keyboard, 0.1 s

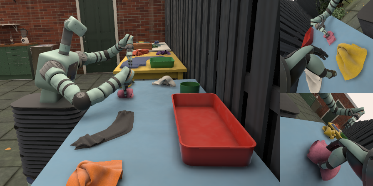R -106 397 1339, -2 97 25, -6 -25 97, 35, tips 13 15 105, 18 62 105, 3 63 105. L -89 273 1688, 0 100 0, -16 0 99, 50, tips 13 -8 105, 18 -71 105, 3 -71 105. Base. Camera 425, -1 29 96, 100 4 0

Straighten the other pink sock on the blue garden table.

R> w1 x10 thumb 0 5 -1 index 0 -4 -1 middle 0 -2 -1 L> x1
